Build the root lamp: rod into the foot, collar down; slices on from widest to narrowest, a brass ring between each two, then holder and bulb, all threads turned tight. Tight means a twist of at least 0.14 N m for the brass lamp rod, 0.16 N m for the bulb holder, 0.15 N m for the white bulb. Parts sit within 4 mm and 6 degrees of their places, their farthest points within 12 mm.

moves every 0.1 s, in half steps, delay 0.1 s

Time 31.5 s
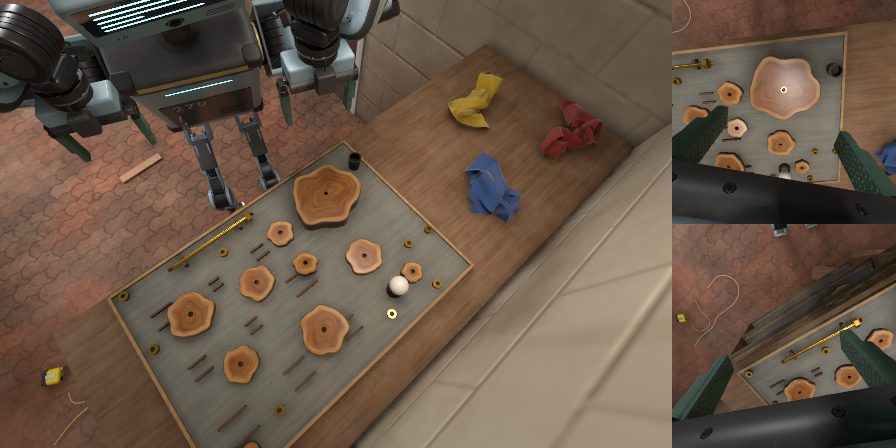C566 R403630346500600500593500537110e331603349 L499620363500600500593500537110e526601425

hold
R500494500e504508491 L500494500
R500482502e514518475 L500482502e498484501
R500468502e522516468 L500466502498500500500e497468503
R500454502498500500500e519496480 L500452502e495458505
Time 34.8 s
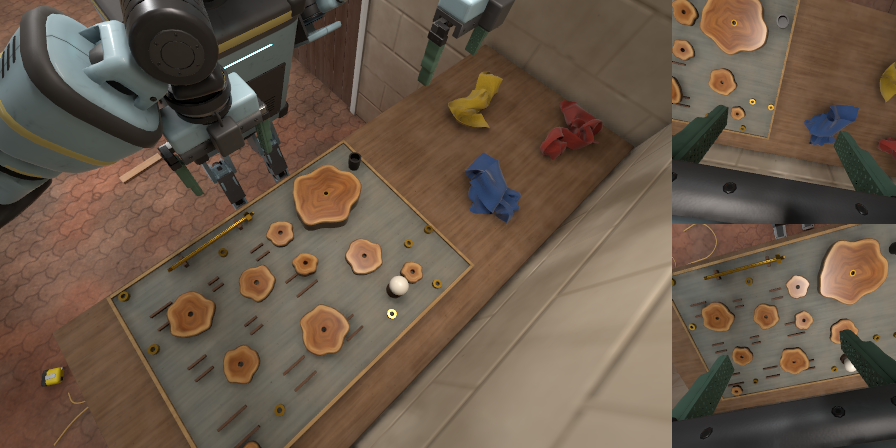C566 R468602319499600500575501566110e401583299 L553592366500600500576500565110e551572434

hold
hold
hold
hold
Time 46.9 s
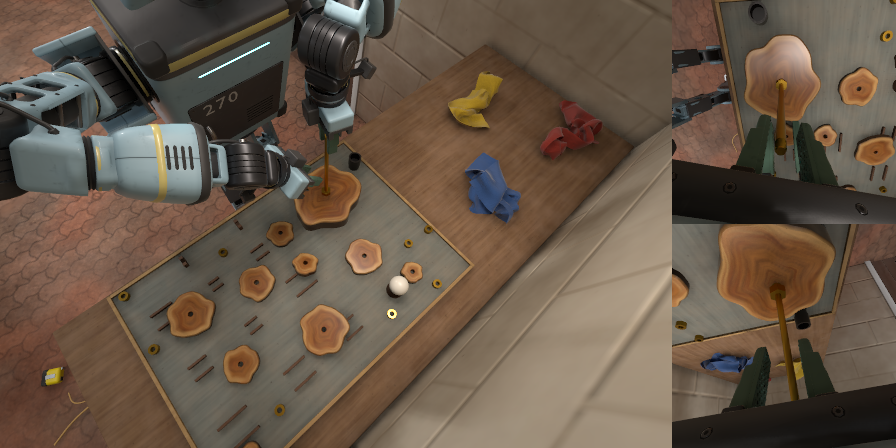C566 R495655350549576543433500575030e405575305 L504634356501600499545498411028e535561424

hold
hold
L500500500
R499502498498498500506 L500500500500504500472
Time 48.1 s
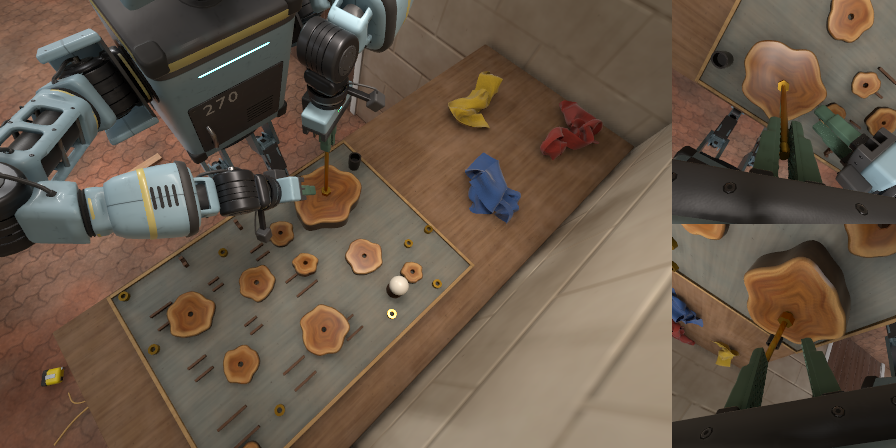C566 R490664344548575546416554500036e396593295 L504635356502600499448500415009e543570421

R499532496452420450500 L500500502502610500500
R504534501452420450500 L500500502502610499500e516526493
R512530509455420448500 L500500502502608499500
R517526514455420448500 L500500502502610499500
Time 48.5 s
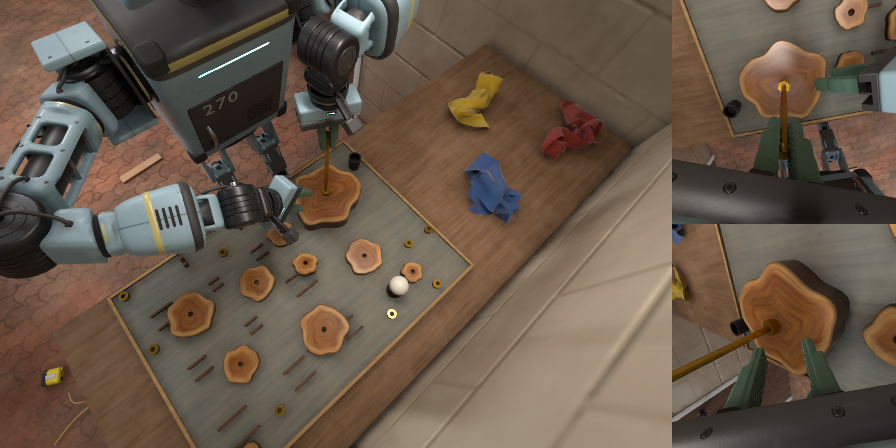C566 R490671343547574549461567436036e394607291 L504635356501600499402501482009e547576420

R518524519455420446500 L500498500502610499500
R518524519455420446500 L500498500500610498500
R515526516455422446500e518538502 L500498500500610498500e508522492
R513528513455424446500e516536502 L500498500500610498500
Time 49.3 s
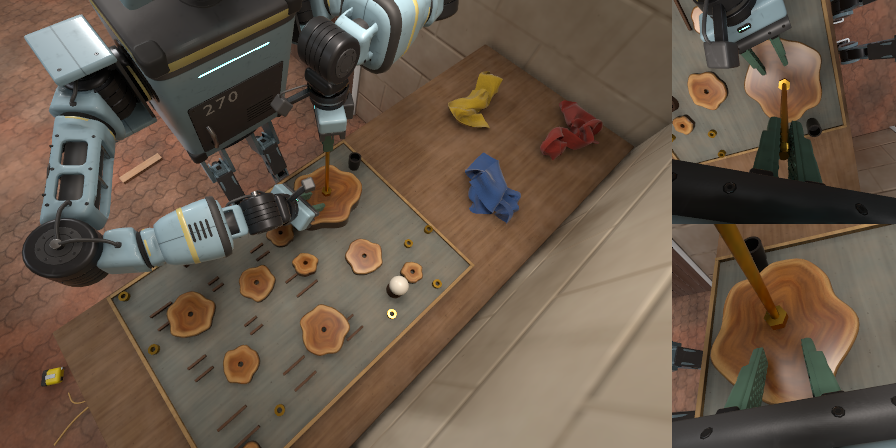C566 R496682349546571553575501434036e401626291 L503635356501600500493500600009e552590415

R501518502 L500498500500610498500
L500498500500610498500e503516495
L500498500500608500500
L500498500500610498500
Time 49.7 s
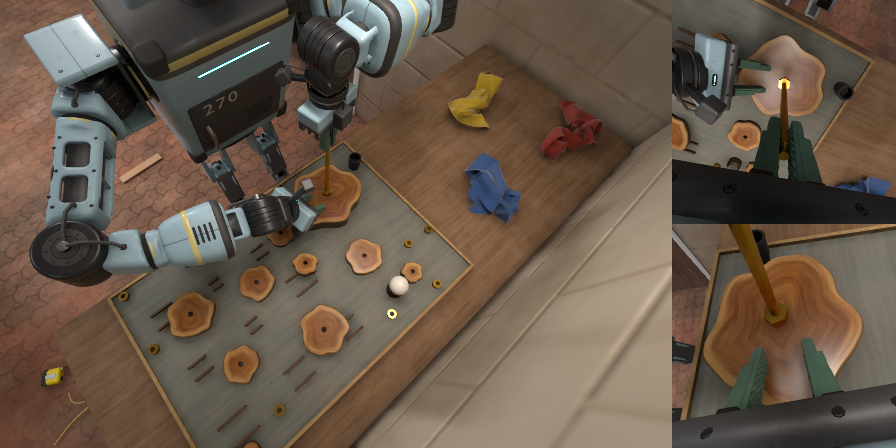C566 R497684349546571554577499436036e401629292 L504635356501600499569500572009e553594413

L500498500500610498500
L500498500500610498500e501516494
L500498500500610498500
L500498500500602498500
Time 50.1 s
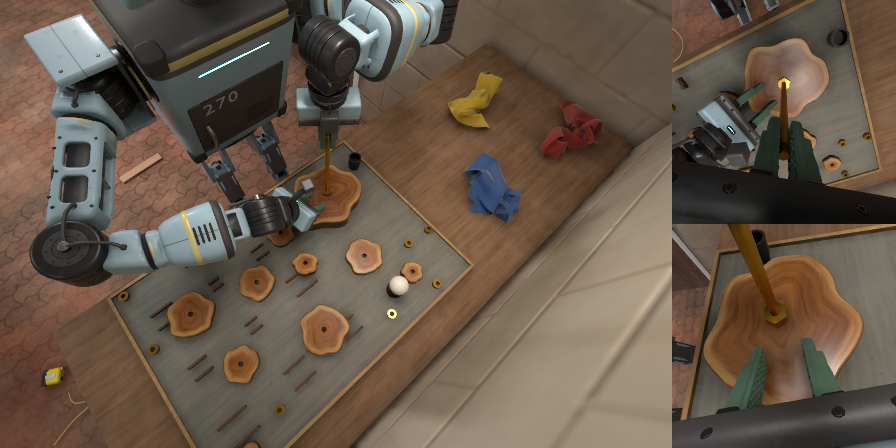C566 R497684349546571554577499436036e401629292 L504636357501600499600499497009e554599412

L500498500500564498500
hold
hold
L498498500500500498500
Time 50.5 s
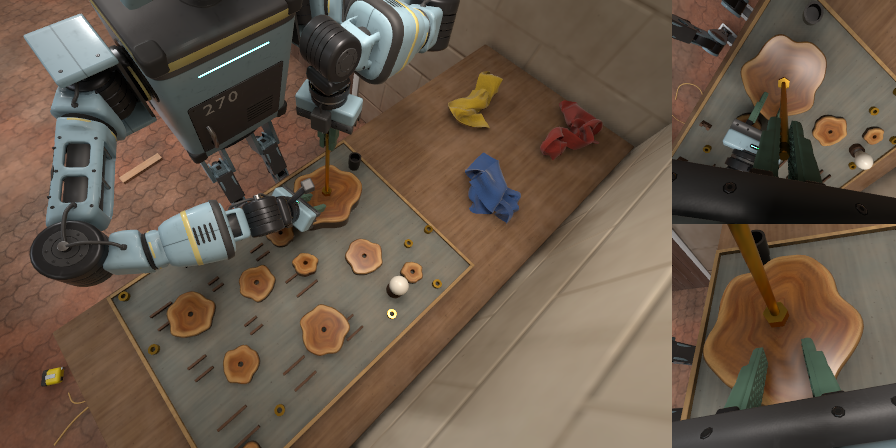C566 R497684349546571554577499436036e401629292 L504636357500600499592499460009e554603411

L498498500500496498510e496488499
L498498500500476498500e496464509
L500500500500450498500
L502500500500418500500e498472510
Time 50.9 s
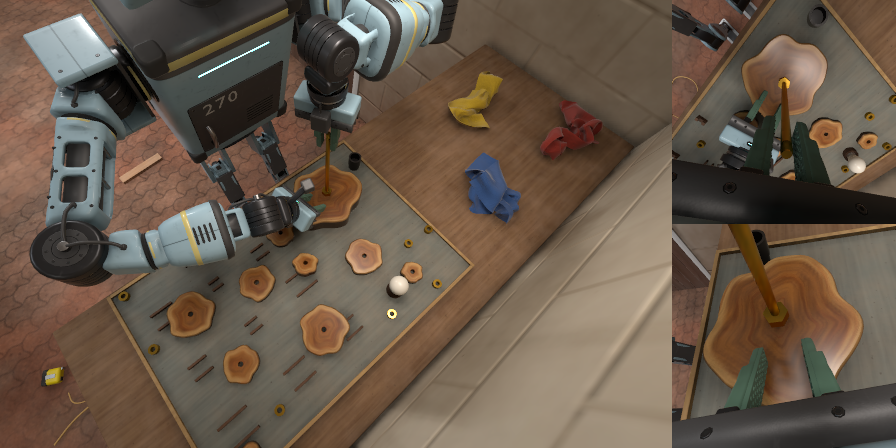C566 R497684349546571554577499436036e401629292 L503635357501600499596498472019e553599412

L502500499500396502500
L502500499500388502500
L500500498498386501500e495472511
L500500500498384501500
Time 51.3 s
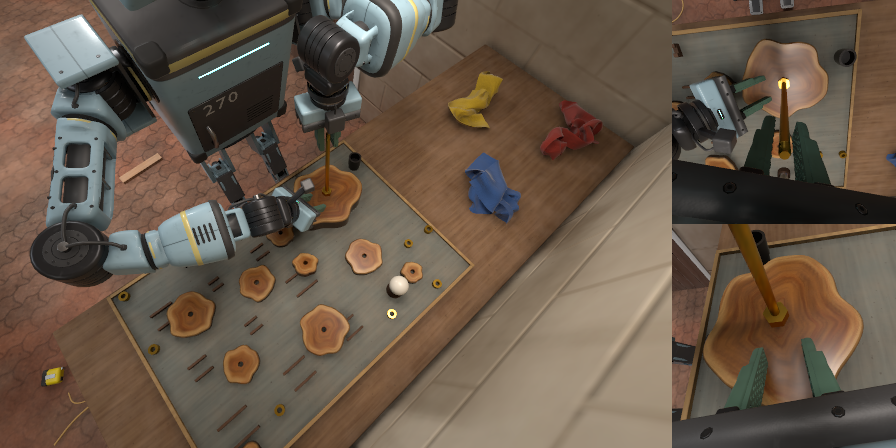C566 R497684349546570554577499436036e401629291 L504636356501600499588499547019e553594413

L500500500500386502500
L500502500500386502500e490472506
L500500500500384500500
L500498500498386500500
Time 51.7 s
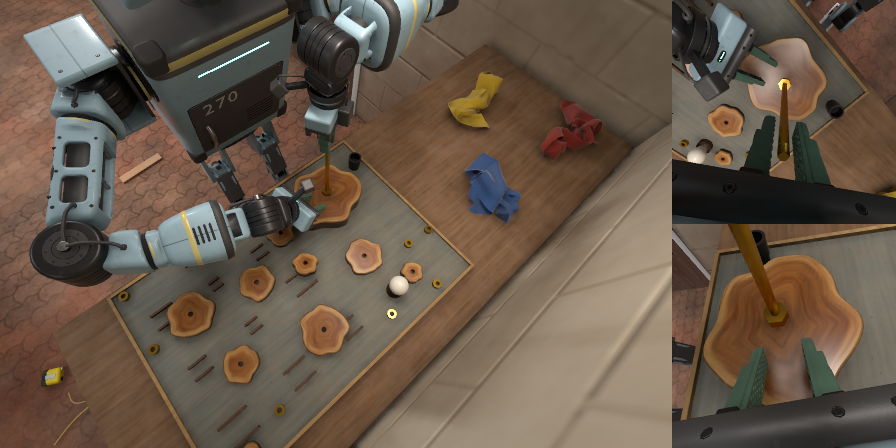C566 R497684349546570554577499436036e401629292 L504636356501600499520500598019e551588416

L500500498498386501500
L502500499498392501500
L502500500500398502500
L500500500500396502500
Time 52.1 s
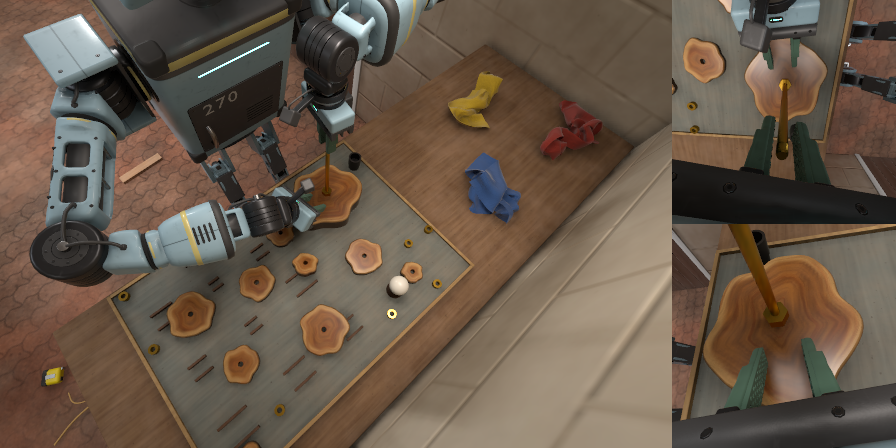C566 R497684349546570554577499436036e401629292 L504635356502600499440502580019e550583417

L500500498498390501500
L500500500498386500500
L500500500500384500500e481464510
L500500500500384502500
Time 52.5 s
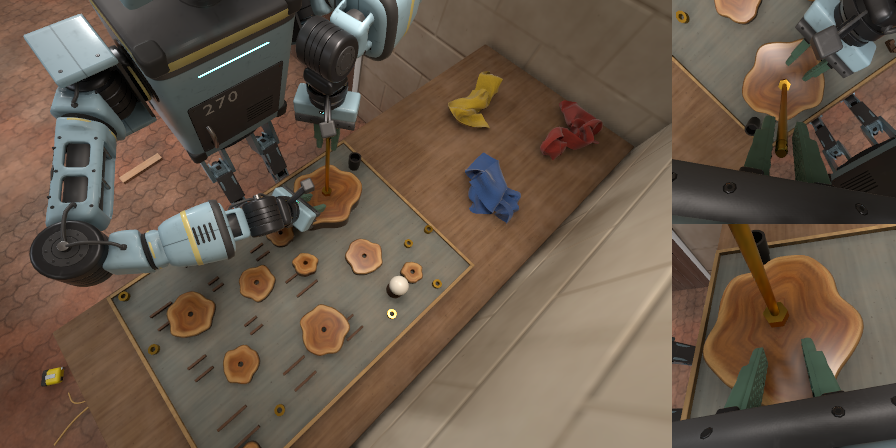C566 R497684349546571554577499436036e401629292 L503635356502600499400502509019e548578419

L502500499498386501500
L502500499498386500500e477464511
L500500500500386500500
L500500500500386502500
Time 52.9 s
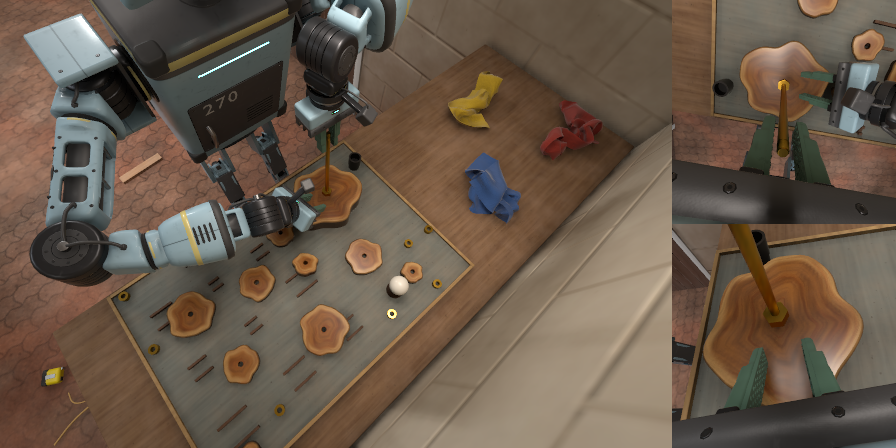C566 R497684349546571554577499436036e401629292 L504635356502600499430501429019e543570421

L500500500498386501500e469462511
L500500500498386500500
L500500500500386500500
L500500498500384502500
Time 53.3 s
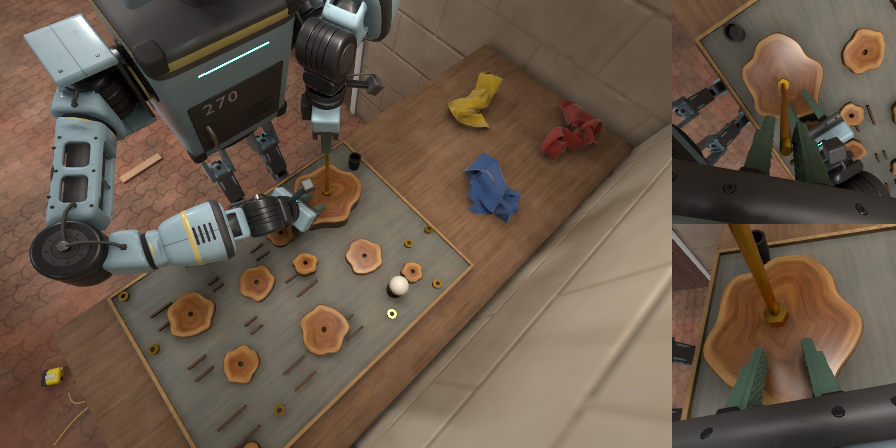C566 R497684349546571554577499436036e401629292 L503635357502600499509499400019e536562423

L500500498498386501500
L502500500498420500500
L502500500500468500500
hold
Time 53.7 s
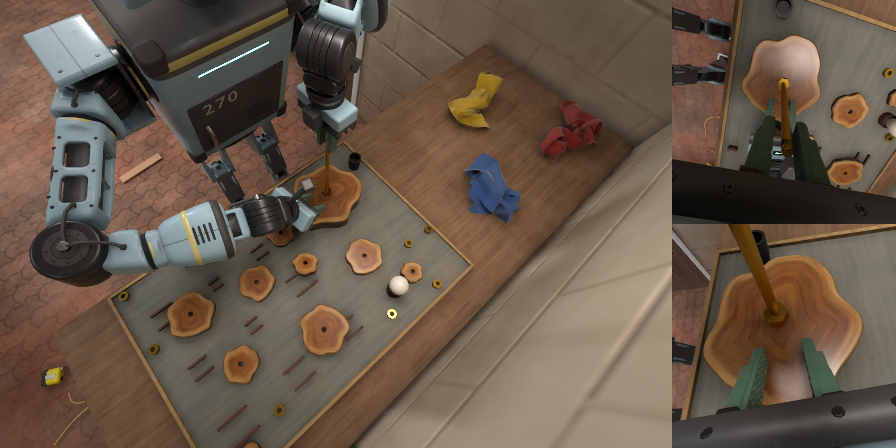C566 R497684349546570554577499436036e401629292 L503635356502600499570498429019e528555425

hold
L500500500500526500480e523518497
L500500500500554500500
L502502499500580500500
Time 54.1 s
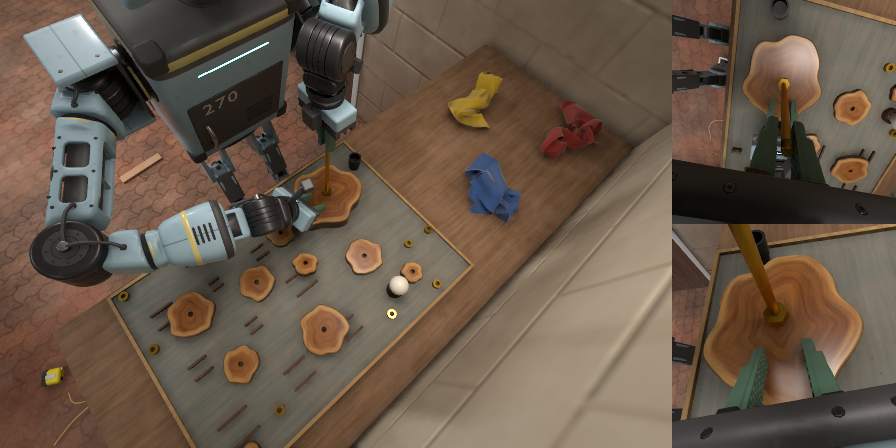C566 R497684349546570554577499436036e401629292 L504635356501600499561498421010e530557424

L500502500500602498500
L500502500500612498500
L500502500500614500500
L500500498500614500500
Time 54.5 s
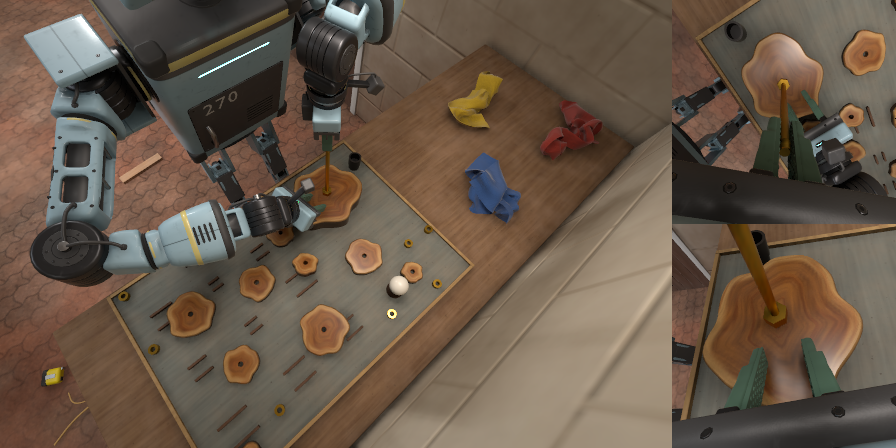C566 R497684349546570554577499436036e401629292 L504635357502600499489500401009e538564423

L500500498502614500500
L499500498502614500500e523534489
L499500498502614500500
L499500498502614500500
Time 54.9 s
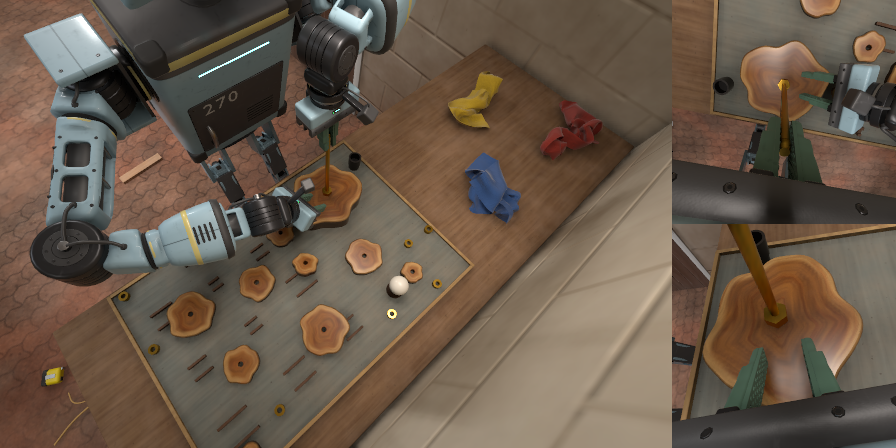C566 R497684349546571554577499436036e401629292 L504635357502600499417501444009e544572421

L499500498502614500500e515530489
L499500498500614498500
L499500498500614498500
L499502498502610499500
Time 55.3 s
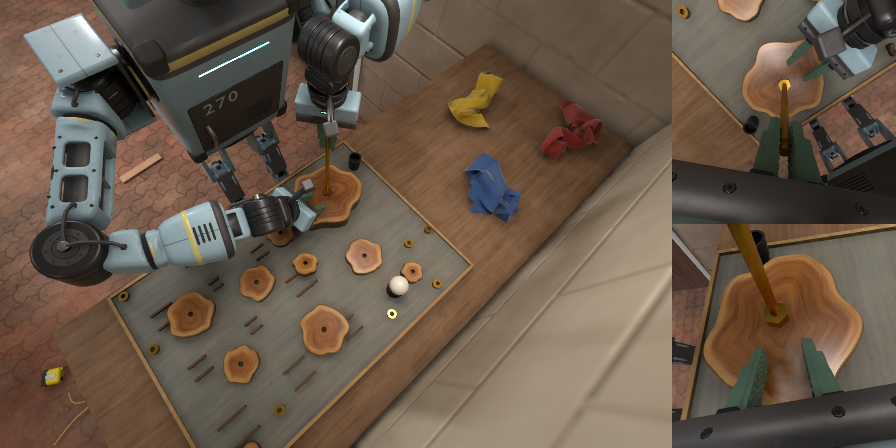C566 R497684349546571554577499436036e401629292 L504635357501600499404501527009e548579419

L499502498502604499500e508518494
L499502498500606498500e501510494
L496500499500612498500
L496500499500614498500
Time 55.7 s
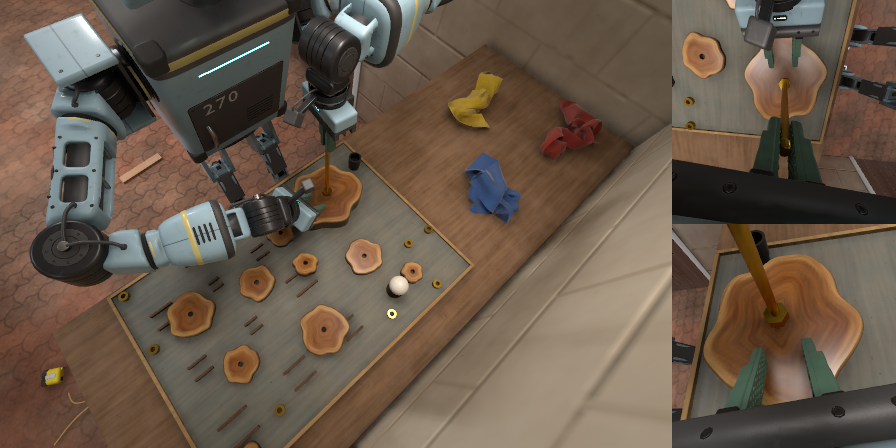C566 R497684349546571554577499436036e401629292 L504635356501600499454501589009e550584417

L498502500500614498500e506524491
L498502500500614498500
L496500499500614498500
L496500499500614500500e506522493
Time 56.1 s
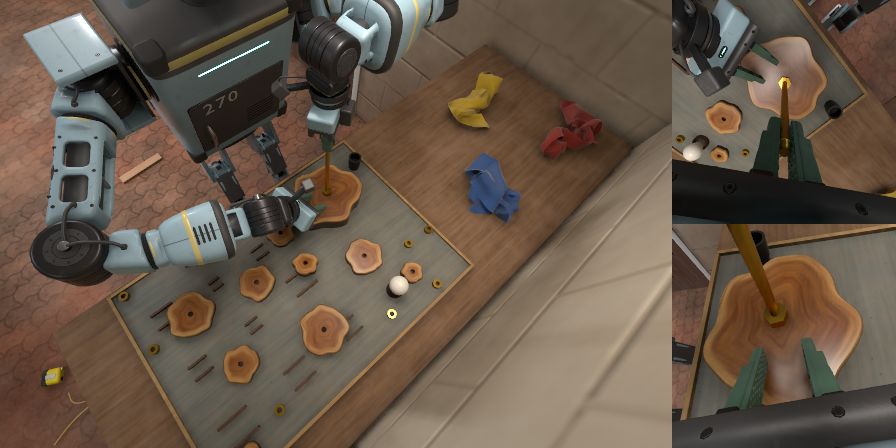C566 R497684349546570554577499436036e401629292 L504636356502600499537500593009e552590415

L496500499500614500500
L496500501500614498500
L496500501500614498500
L496500501502614499500e502520492
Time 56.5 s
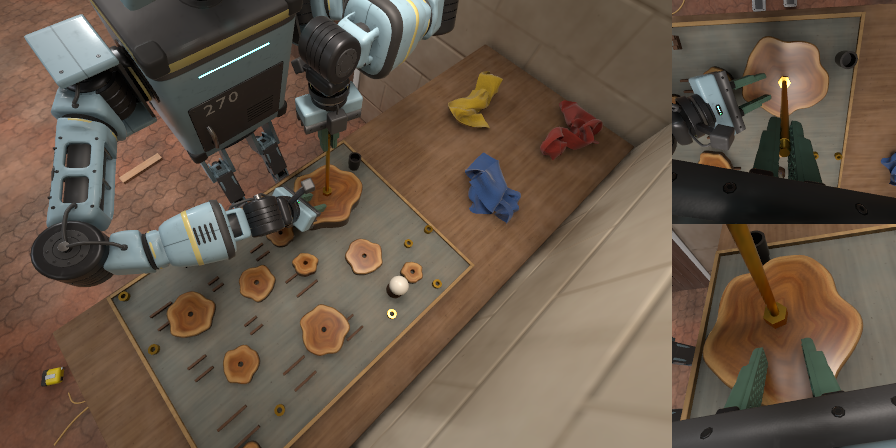C566 R497684349546570554577499436036e401629292 L504636356501600499595499532009e553596413

L496500501502612499500
L498500501502576499500
L498500501500530498500
hold
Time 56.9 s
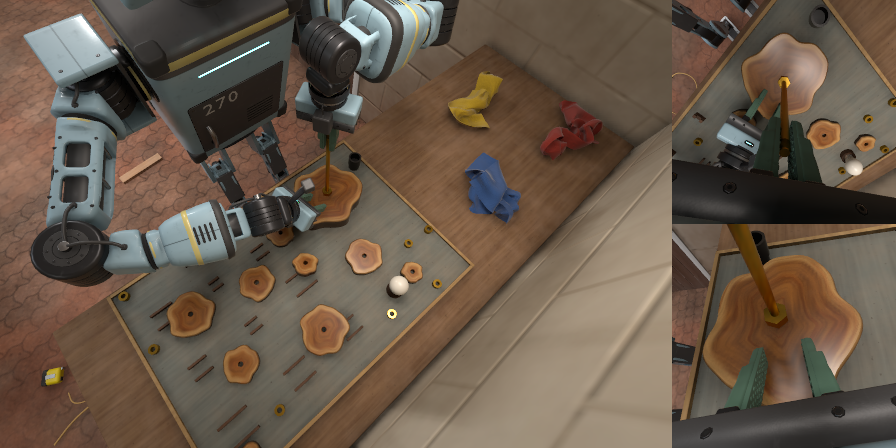C566 R497684349546570554577499436036e401629292 L504636356501600499595499468009e554600412

hold
L498500501500476498511
L498500501500448500500
L498500501500418500500e497478505
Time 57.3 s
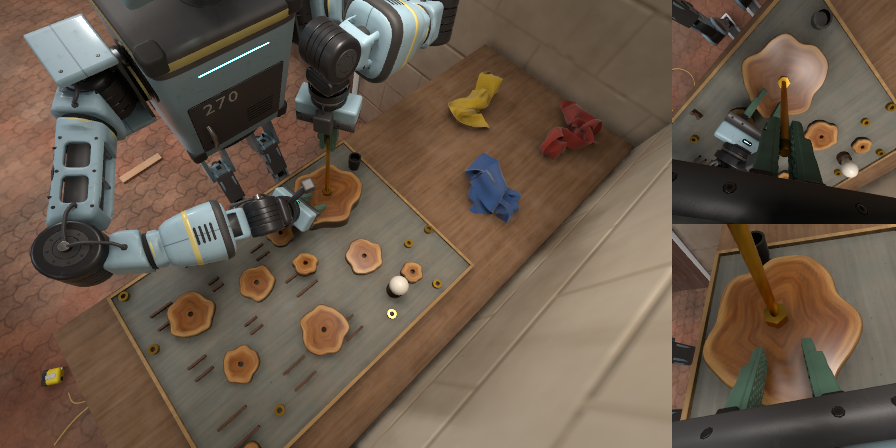C566 R497684349546570554577499436036e401629292 L504636356501600499598499479017e554600412

L500500500500396500500
L500500498500388500500
L500500498500388502500e496474509
L500500498498388501500
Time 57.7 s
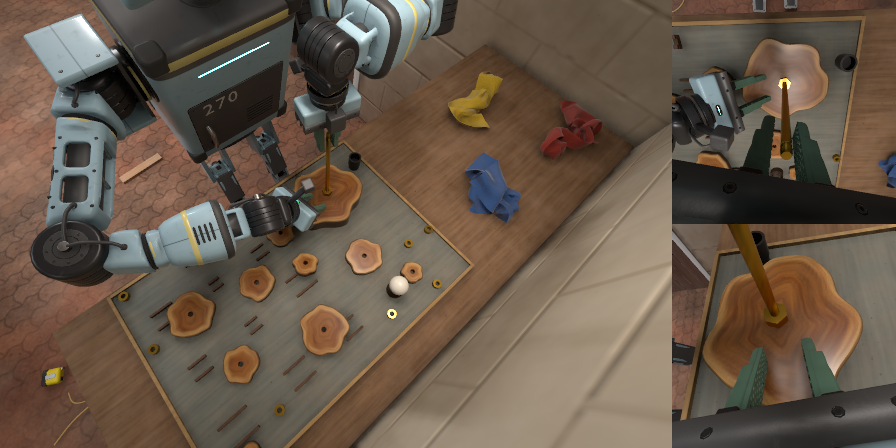C566 R497684349546570554577499436036e401629292 L503636356501600499585499553020e553596413

L500500500498386500500
L500502500500386502500e496476509
L500500498500388502500
L502500500500388502500
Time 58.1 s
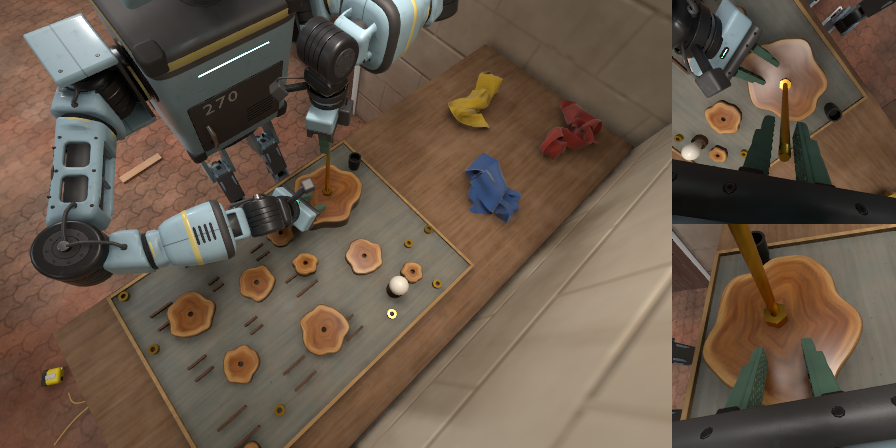C566 R497684349546570554577499436036e401629292 L504636356501600499514501599020e552590415

L500498500498386501500e489468510
L500500498498386500500
L500500498500386500500
L500502500500386502500e488470509
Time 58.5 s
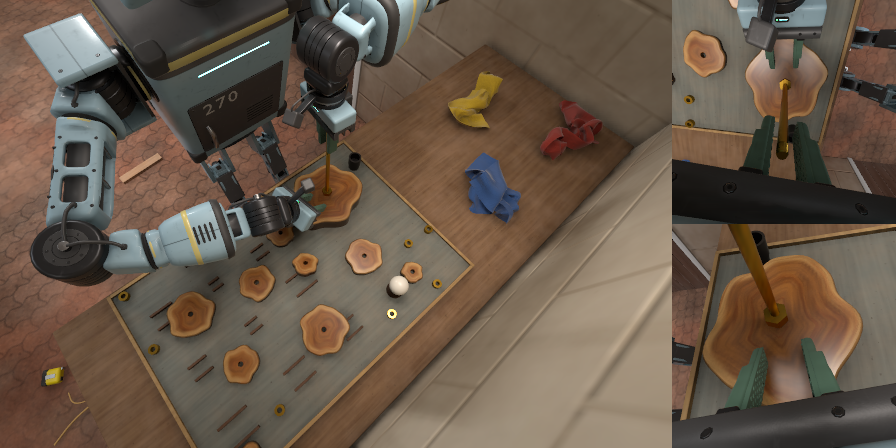C566 R497684349546570554577499436036e401629292 L504636356502600499434502575020e550584417

L500500500498388501500
L500500500498388501500
L500502500500386502500
L500500498500386500500e479464510
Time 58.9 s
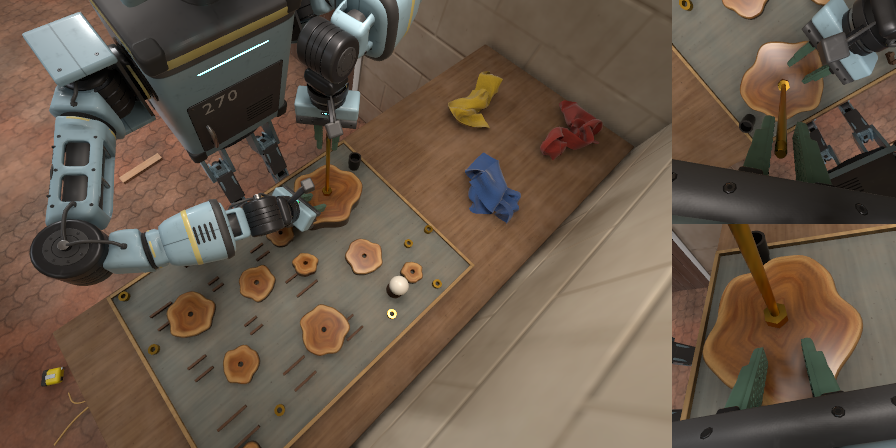C566 R497684349546570554577499436036e401629292 L504636357501600499400501498020e548577419

L500500498500388500500
L500500500498388500500
L500498500498386500500e475464511
L500500500500386502500
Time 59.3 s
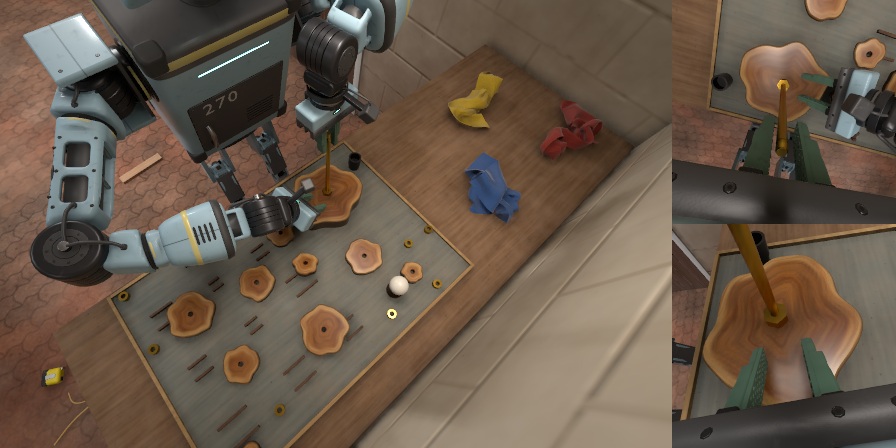C566 R497684349546570554577499436036e401629292 L504636357502600499436500423020e543570421

L500500498498388501500
L500500498498388500500e463462508
L498500500500388500500
L500500500500386502500
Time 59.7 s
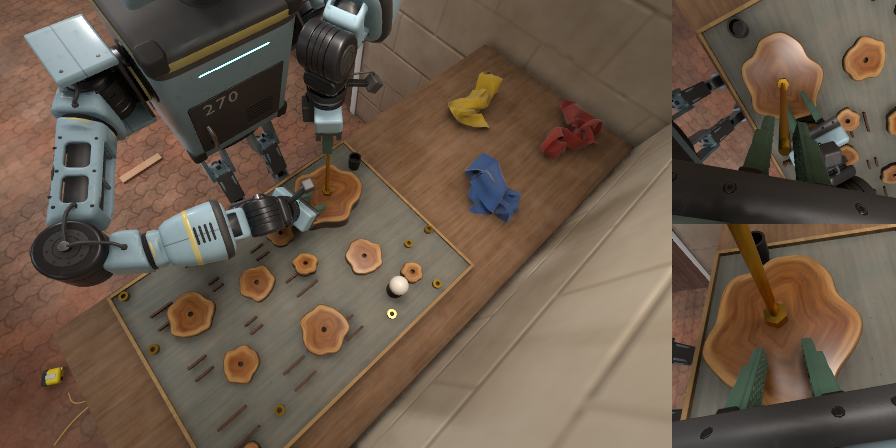C566 R497684349546570554577499436036e401629292 L504636356502600499517499402020e536562423

L500500498498394501500
L500502498498436500500
L500500500500478500500
L500500500
